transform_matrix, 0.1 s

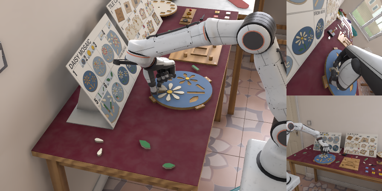R 569 -190 21, -19 1 -98, -6 -100 1, 2, tips 24 48 155, 26 81 157, 9 62 97, -14 58 86, -31 57 78. Base. Camera 215 1032 969, 26 -75 -61, -95 -31 -3
matrix: 0.981 -0.059 -0.186 0.569 -0.059 -0.998 0.006 -0.190 -0.186 0.006 -0.983 0.021; gripper: 0.002; thumb: 0.024 0.048 0.155; index: 0.026 0.081 0.157; middle: 0.009 0.062 0.097; ring: -0.014 0.058 0.086; little: -0.031 0.057 0.078
base: 0.000 0.000 0.000

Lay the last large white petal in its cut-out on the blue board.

matrix: 0.985 -0.060 -0.163 0.570 -0.064 -0.998 -0.020 -0.190 -0.162 0.030 -0.986 0.018; gripper: 0.001; thumb: 0.025 0.051 0.153; index: 0.026 0.080 0.156; little: -0.030 0.057 0.078
